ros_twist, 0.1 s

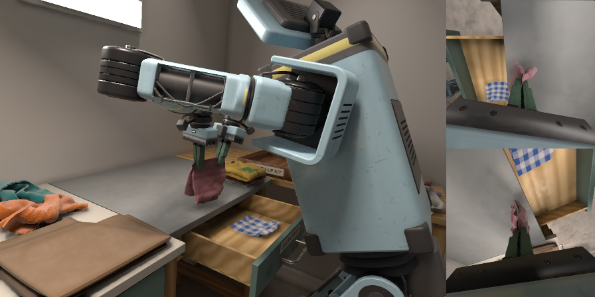R 372 35 968, 8 29 -95, -98 20 -2, 3. L 391 121 966, 2 -3 -100, 98 -19 3, 2. Base. Camera -157 792 1192, 55 -81 -19, -82 -57 7

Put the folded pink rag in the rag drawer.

right_twist: {linear: {x: -0.079, y: -0.008, z: -0.009}, angular: {x: -0.01, y: -0.04, z: 0.40}}
right_gripper: {position: 0.003}
left_twist: {linear: {x: -0.097, y: -0.003, z: -0.009}, angular: {x: 0.00, y: -0.03, z: 0.39}}
left_gripper: {position: 0.003}
cmd_vel: {linear: {x: 0.000, y: 0.000}, angular: {z: 0.00}}
